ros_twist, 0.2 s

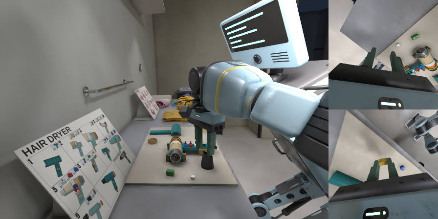R 411 -279 60, 0 1 -100, -84 54 0, 23. L 427 270 185, -1 0 -100, 64 -77 0, 41. Base. Camera 441 748 424, 21 -95 -23, -98 -21 -5

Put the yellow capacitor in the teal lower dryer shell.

right_twist: {linear: {x: 0.024, y: 0.188, z: 0.097}, angular: {x: 0.01, y: 0.07, z: -0.64}}
right_gripper: {position: 0.018}
left_twist: {linear: {x: 0.000, y: 0.000, z: 0.000}, angular: {x: 0.00, y: 0.00, z: 0.00}}
left_gripper: {position: 0.041}
cmd_vel: {linear: {x: 0.000, y: 0.000}, angular: {z: 0.00}}
